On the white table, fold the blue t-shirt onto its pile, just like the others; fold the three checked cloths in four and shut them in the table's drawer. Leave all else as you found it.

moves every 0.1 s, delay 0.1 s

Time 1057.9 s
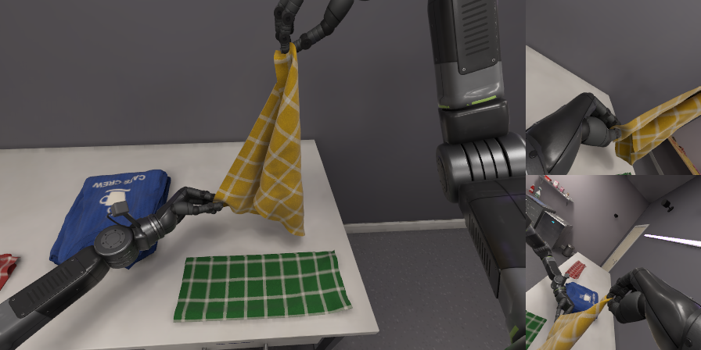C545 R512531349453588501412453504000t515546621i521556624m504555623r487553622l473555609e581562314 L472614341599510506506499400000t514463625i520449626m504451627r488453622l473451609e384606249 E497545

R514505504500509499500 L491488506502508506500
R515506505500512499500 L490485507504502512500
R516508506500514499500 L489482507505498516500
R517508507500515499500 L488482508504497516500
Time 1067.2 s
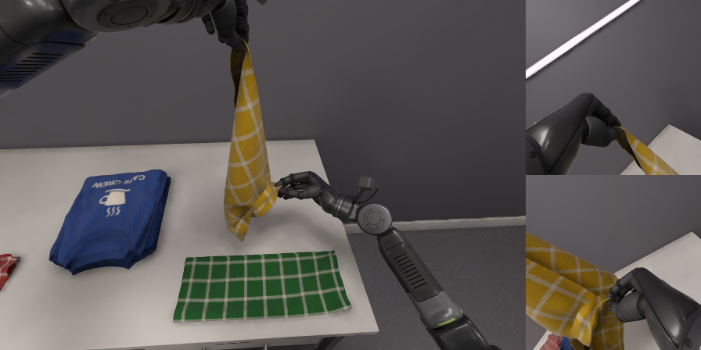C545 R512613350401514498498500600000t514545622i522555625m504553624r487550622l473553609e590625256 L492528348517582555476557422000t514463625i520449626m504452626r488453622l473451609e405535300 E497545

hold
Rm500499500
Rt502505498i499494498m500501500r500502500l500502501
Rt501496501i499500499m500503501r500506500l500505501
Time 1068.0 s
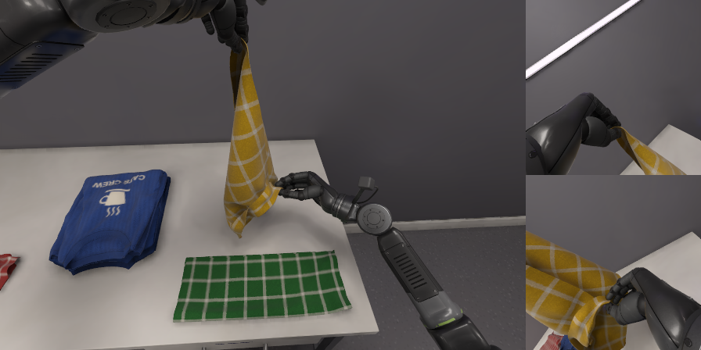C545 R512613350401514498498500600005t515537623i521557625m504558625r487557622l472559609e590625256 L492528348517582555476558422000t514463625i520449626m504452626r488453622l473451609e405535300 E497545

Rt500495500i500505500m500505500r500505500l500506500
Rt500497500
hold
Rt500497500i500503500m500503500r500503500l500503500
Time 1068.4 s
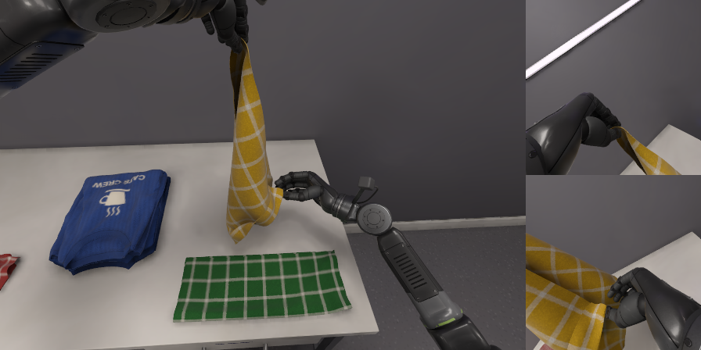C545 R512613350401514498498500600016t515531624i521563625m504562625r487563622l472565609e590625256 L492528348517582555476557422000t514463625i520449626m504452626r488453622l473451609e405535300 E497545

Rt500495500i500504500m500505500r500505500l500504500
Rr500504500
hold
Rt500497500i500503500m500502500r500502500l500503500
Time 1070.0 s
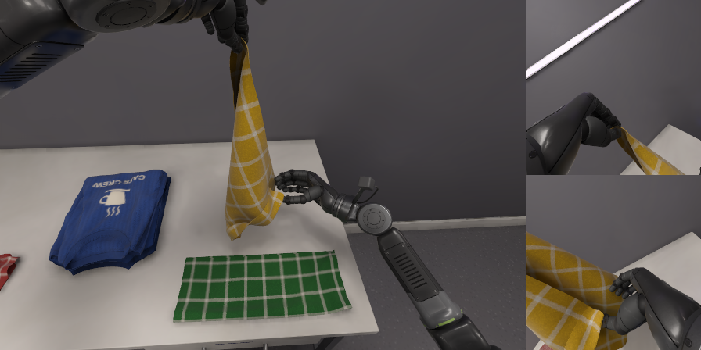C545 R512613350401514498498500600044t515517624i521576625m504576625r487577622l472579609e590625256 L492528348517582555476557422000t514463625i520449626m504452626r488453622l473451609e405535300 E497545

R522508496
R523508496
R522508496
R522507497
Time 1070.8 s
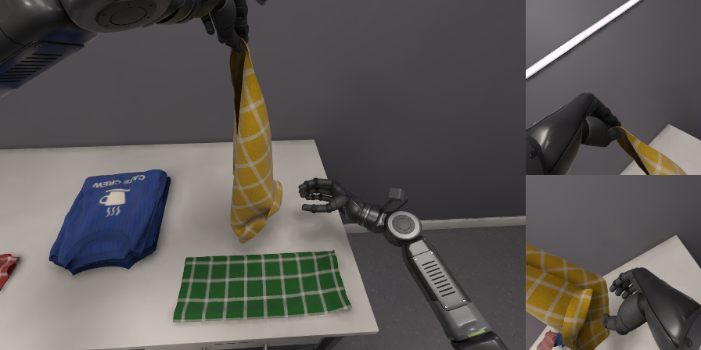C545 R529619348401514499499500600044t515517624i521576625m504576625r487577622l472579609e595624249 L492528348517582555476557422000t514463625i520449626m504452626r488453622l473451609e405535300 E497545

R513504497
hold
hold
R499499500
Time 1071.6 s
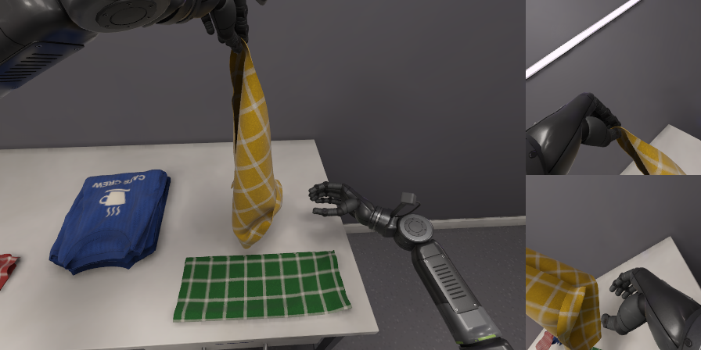C545 R534621347401514498498500600044t515517624i521576625m504576625r487577622l472579609e596624247 L492528348517582555476557422000t514463625i520449626m504452626r488453622l473451609e405535300 E497545

hold
hold
hold
hold
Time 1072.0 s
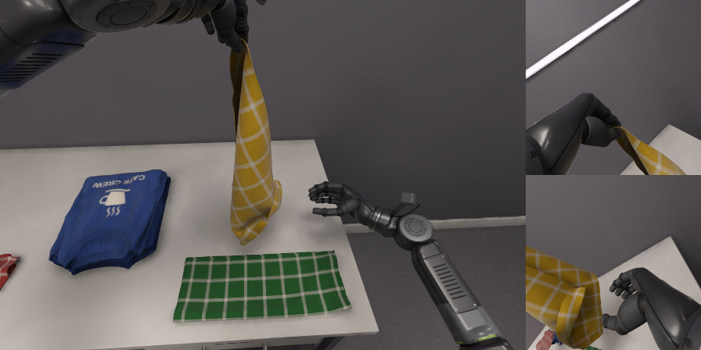C545 R534621347401514498498500600044t515517624i521576625m504576625r487577622l472579609e596624247 L492528348517582555476558422000t514463625i520449626m504452626r488453622l473451609e405535300 E497545

hold
hold
hold
hold
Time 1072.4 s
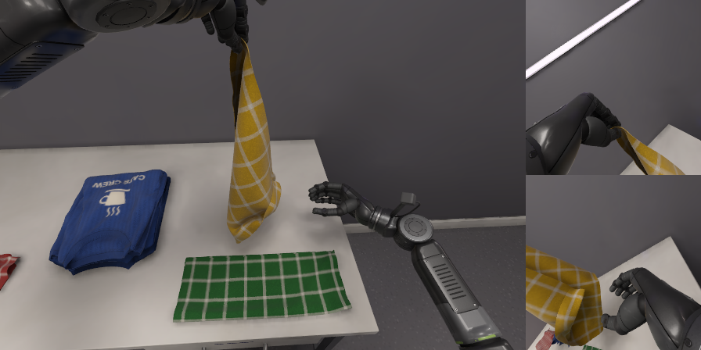C545 R534621347401514498498500600044t515517624i521576625m504576625r487577622l472579609e596624247 L492528348517582555476558422000t514463625i520449626m504452626r488453622l473451609e405535300 E497545

hold
hold
hold
hold
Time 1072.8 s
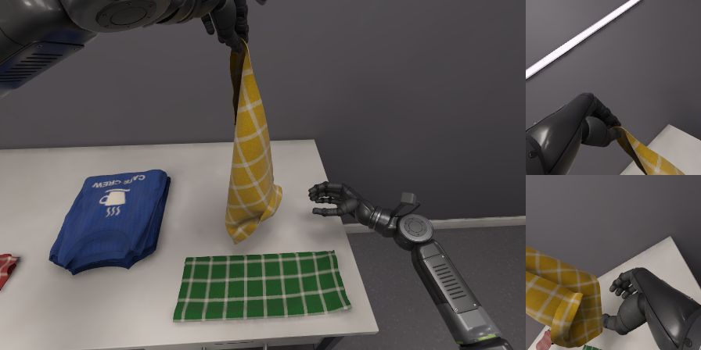C545 R534621347401514498498500600044t515517624i521576625m504576625r487577622l472579609e596624247 L492528348517582555476558422000t514463625i520449626m504452626r488453622l473451609e405535300 E497545

hold
hold
hold
hold
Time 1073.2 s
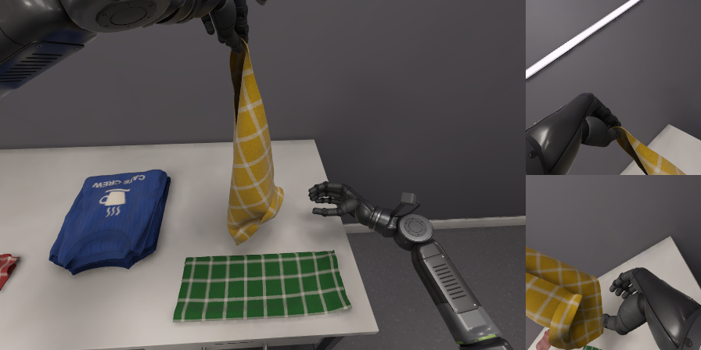C545 R534621347401514498498500600044t515517624i521576625m504576625r487577622l472579609e596624247 L492528348517582555476558422000t514463625i520449626m504452626r488453622l473451609e405535300 E497545

hold
hold
hold
hold
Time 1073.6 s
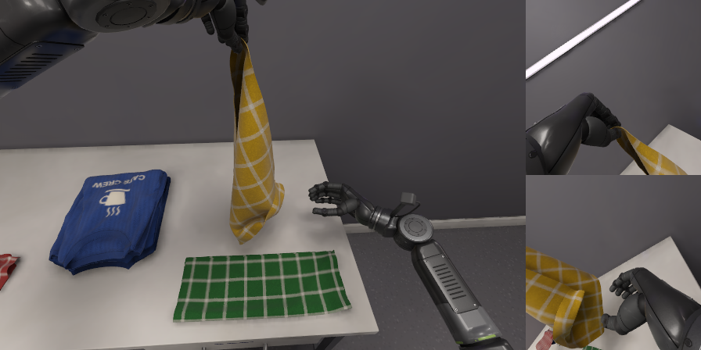C545 R534621347401514498498500600044t515517624i521576625m504576625r487577622l472579609e596624247 L492528348517582555476558422000t514463625i520449626m504452626r488453622l473451609e405535300 E497545

hold
hold
hold
hold
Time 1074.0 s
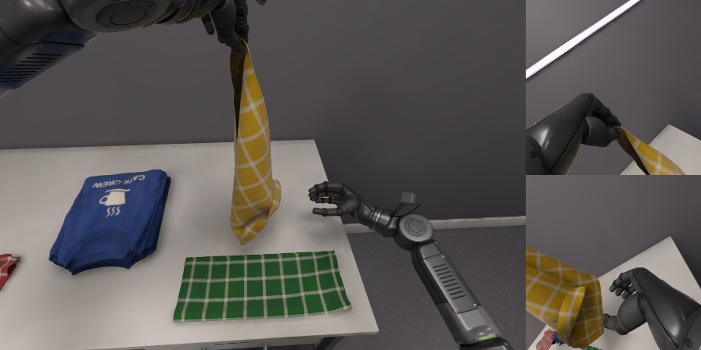C545 R534621347401514498498500600044t515517624i521576625m504576625r487577622l472579609e596624247 L492528348517582555476558422000t514463625i520449626m504452626r488453622l473451609e405535300 E497545

hold
hold
hold
hold
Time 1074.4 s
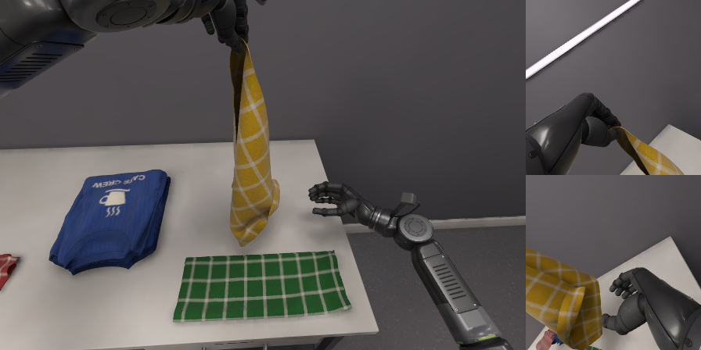C545 R534621347401514498498500600044t515517624i521576625m504576625r487577622l472579609e596624247 L492528348517582555476558422000t514463625i520449626m504452626r488453622l473451609e405535300 E497545

hold
hold
hold
hold
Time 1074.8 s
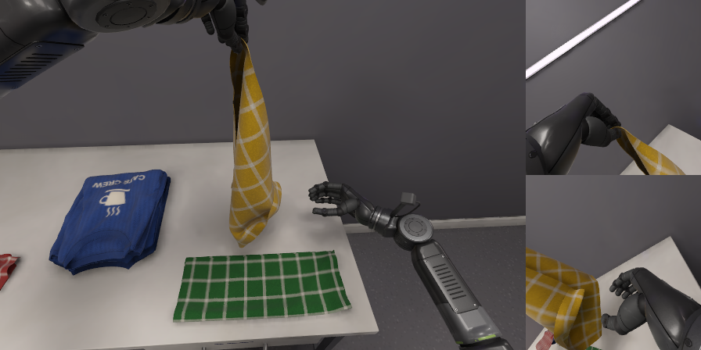C545 R534621347401514498498500600044t515517624i521576625m504576625r487577622l472579609e596624247 L492528348517582555476558422000t514463625i520449626m504452626r488453622l473451609e405535300 E497545

hold
hold
hold
hold
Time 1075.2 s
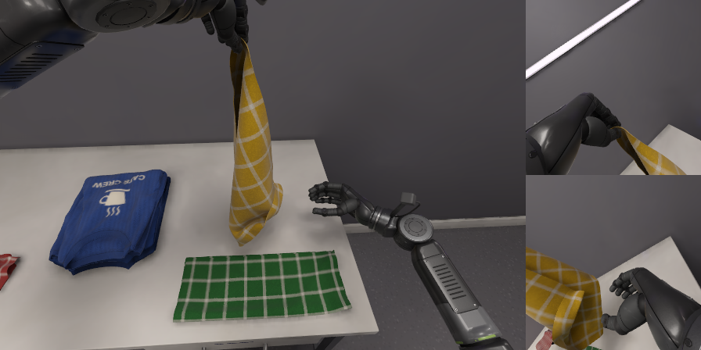C545 R534621347401514498498500600044t515517624i521576625m504576625r487577622l472579609e596624247 L492528348517582555476557422000t514463625i520449626m504452626r488453622l473451609e405535300 E497545

hold
hold
hold
hold
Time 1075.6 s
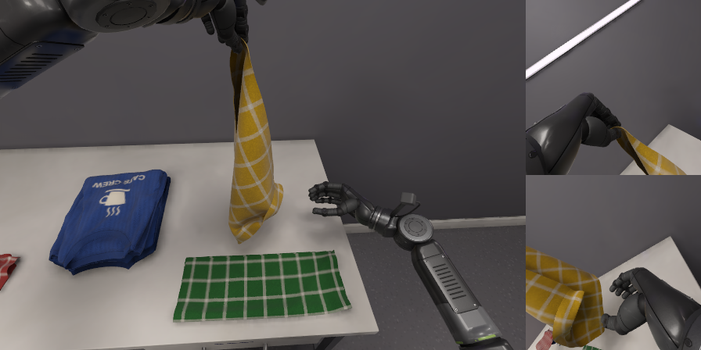C545 R534621347401514498498500600044t515517624i521576625m504576625r487577622l472579609e596624247 L492528348517582555476558422000t514463625i520449626m504452626r488453622l473451609e405535300 E497545

hold
hold
hold
hold
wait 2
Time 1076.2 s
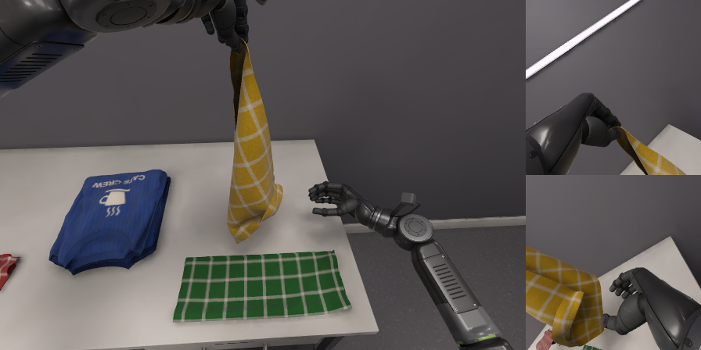C545 R534621347401514498498500600044t515517624i521576625m504576625r487577622l472579609e596624247 L492528348517582555476558422000t514463625i520449626m504452626r488453622l473451609e405535300 E497545

hold
hold
hold
hold
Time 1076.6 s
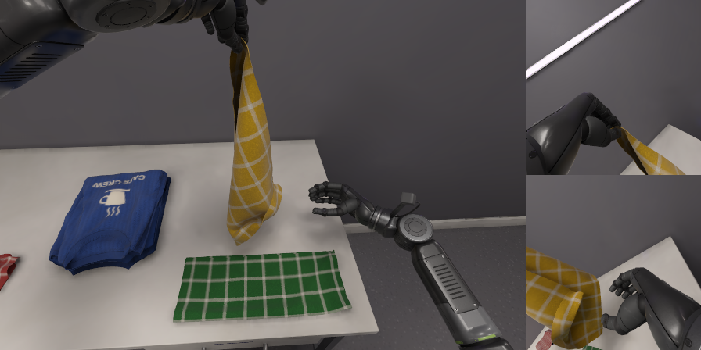C545 R534621347401514498498500600044t515517624i521576625m504576625r487577622l472579609e596624247 L492528348517582555476558422000t514463625i520449626m504452626r488453622l473451609e405535300 E497545

hold
hold
hold
hold
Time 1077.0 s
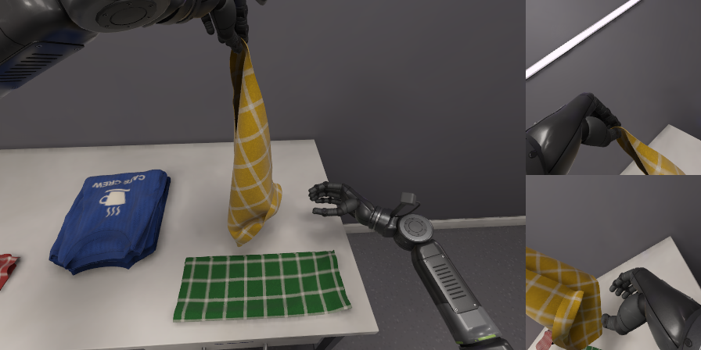C545 R534621347401514498498500600044t515517624i521576625m504576625r487577622l472579609e596624247 L492528348517582555476558422000t514463625i520449626m504452626r488453622l473451609e405535300 E497545

hold
hold
hold
hold
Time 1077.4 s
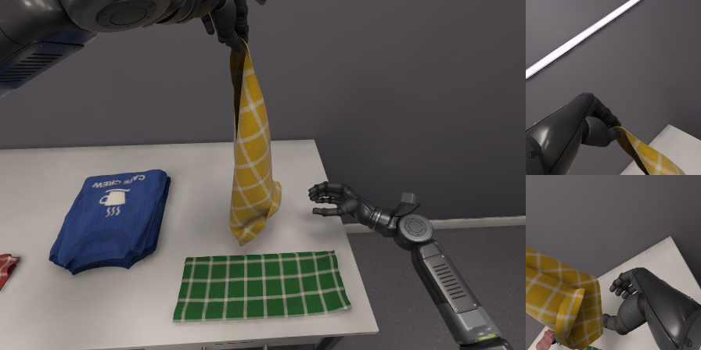C545 R534621347401514498498500600044t515517624i521576625m504576625r487577622l472579609e596624247 L492528348517582555476558422000t514463625i520449626m504452626r488453622l473451609e405535300 E497545

hold
hold
R492487496500500497500
R484475494500500494500
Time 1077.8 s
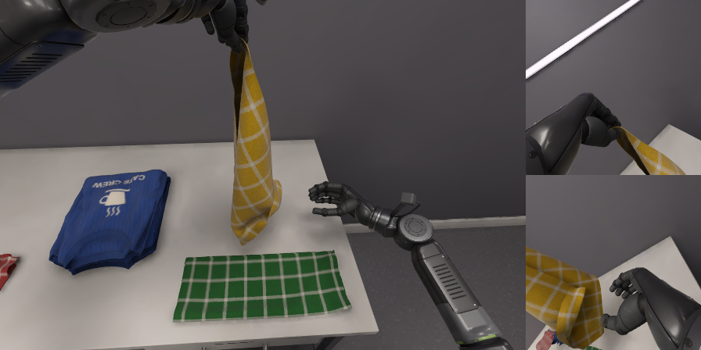C545 R534621347401514498498500600044t515517624i521576625m504576625r487577622l472579609e596624247 L492528348517582555476557422000t514463625i520449626m504452626r488453622l473451609e405535300 E497545

R479467492501500492500
R479467492501500492500
R479467493501500492500
R480468493500500492500
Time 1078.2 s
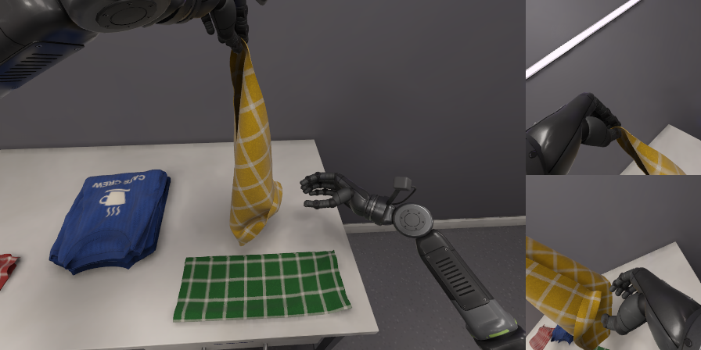C545 R526609344403525499498500600044t515517624i521576625m504576625r487577622l472579609e603619250 L492528348517582555476558422000t514463625i520449626m504452626r488453622l473451609e405535300 E497545

R480469493500500492500
R479471493500500493500
R478476494500500494500
R478481495500500496500
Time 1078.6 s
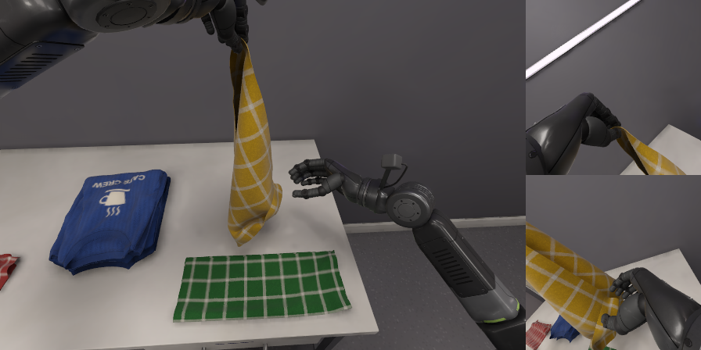C545 R518598342406535499498500600044t515517624i521576625m504576625r487577622l472579609e605615258 L492528348517582555476557422000t514463625i520449626m504452626r488453622l473451609e405535300 E497545

R477487496
R477493497
R478498498
R482501498
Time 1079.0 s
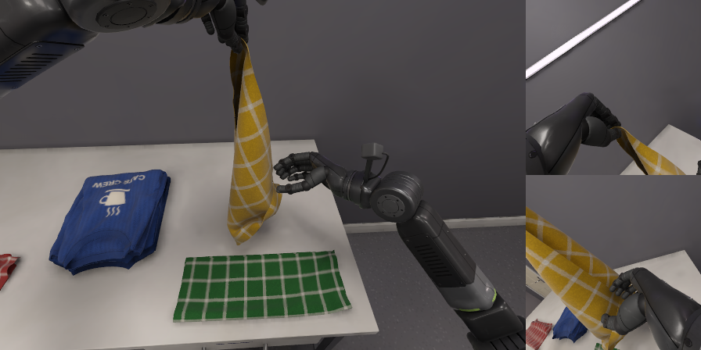C545 R509594341407538499498500600044t515517624i521576625m504576625r487577622l472579609e599617265 L492528348517582555476557422000t514463625i520449626m504452626r488453622l473451609e405535300 E497545

R487505498
R493509498
R496512498
R497513499
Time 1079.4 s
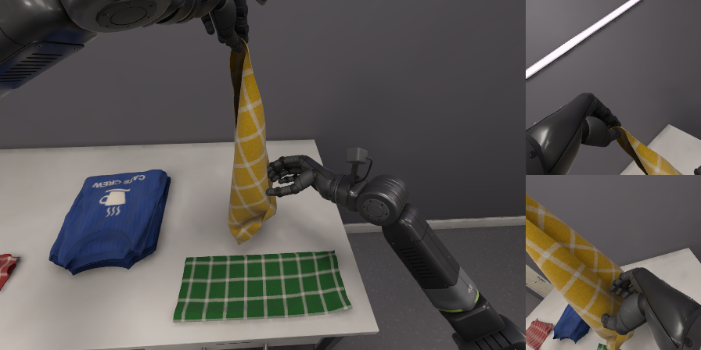C545 R505597341407538498498500600044t515517624i521576625m504576625r487577622l472579609e595619266 L492528348517582555476557422000t514463625i520449626m504452626r488453622l473451609e405535300 E497545

R498513499
R499514499
R499514499
R499514499
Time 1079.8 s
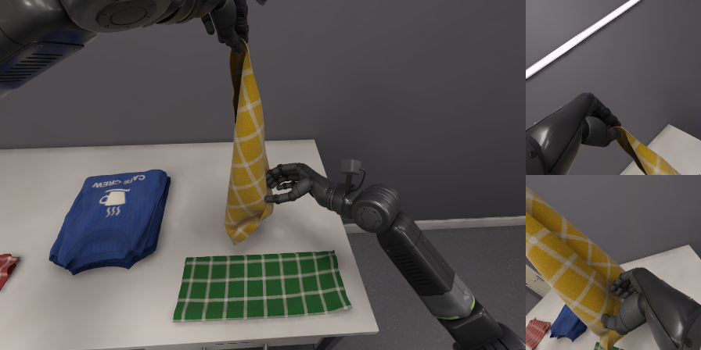C545 R504603341407537498498500600044t515517624i521576625m504576625r487577622l472579609e595621263 L492528348517582555476557422000t514463625i520449626m504452626r488453622l473451609e405535300 E497545

R499513498
R500513498
R501513499
R501513499
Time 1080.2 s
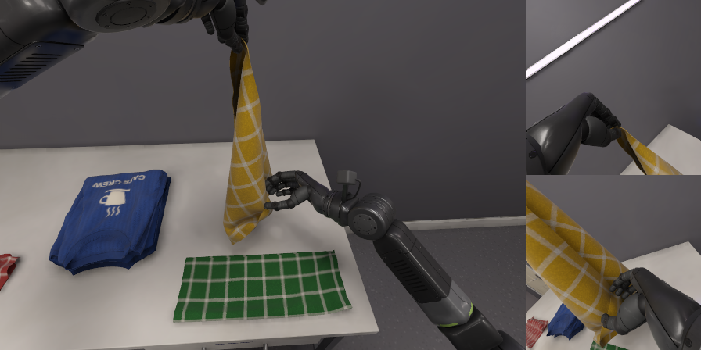C545 R504609341407537498498500600044t515517624i521576625m504576625r487577622l472579609e595622260 L492528348517582555476557422000t514463625i520449626m504452626r488453622l473451609e405535300 E497545

R502513499
R504513499
R505513500
R505512499
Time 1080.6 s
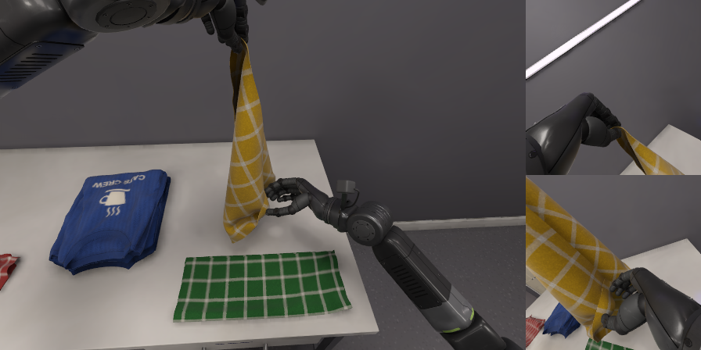C545 R505614341407537498498500600044t515517624i521576625m504576625r487577622l472579609e596622258 L492528348517582555476558422000t514463625i520449626m504452626r488453622l473451609e405535300 E497545

R505513499
R505512499
R506512500
R508511500
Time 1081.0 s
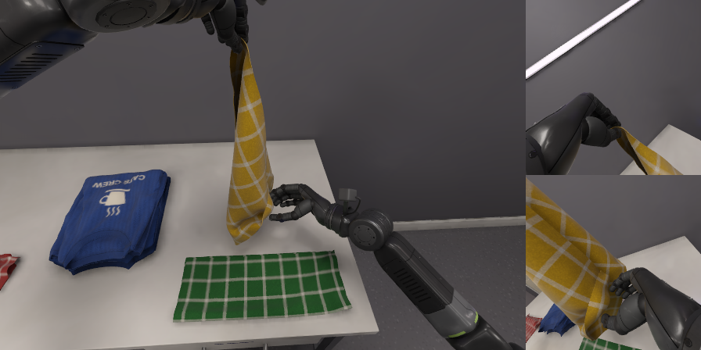C545 R507620341407537498498500600044t515517624i521576625m504576625r487577622l472579609e598622256 L492528348517582555476558422000t514463625i520449626m504452626r488453622l473451609e405535300 E497545

R512510499500500503500
R516508500500500506500
R520507500500500507500
R522507500500500507500
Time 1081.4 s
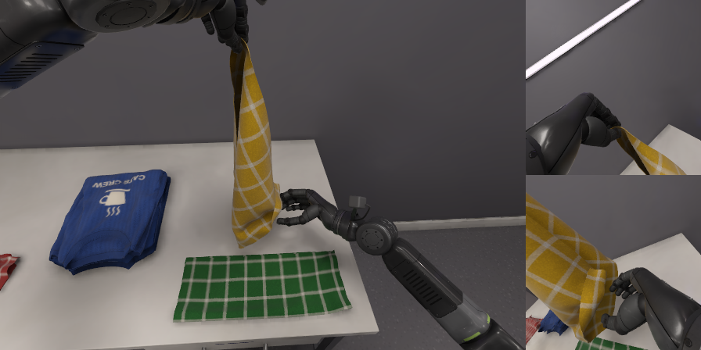C545 R513624341405532498498500600044t515517624i521576625m504576625r487577622l472579609e602619253 L492528348517582555476558422000t514463625i520449626m504452626r488453622l473451609e405535300 E497545

R523507500500500507500
R523506501500500507500
R523506501500500508500
R521505501500500507500
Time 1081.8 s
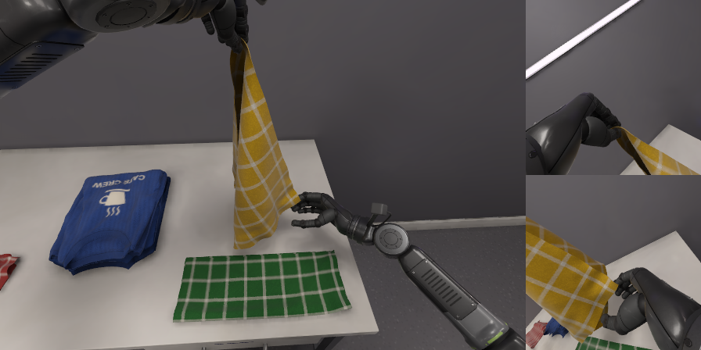C545 R522626342403523498498500600044t515517624i521576625m504576625r487577622l472579609e606617249 L492528348517582555476557422000t514463625i520449626m504452626r488453622l473451609e405535300 E497545

R513503500500500505500
hold
hold
R499499499
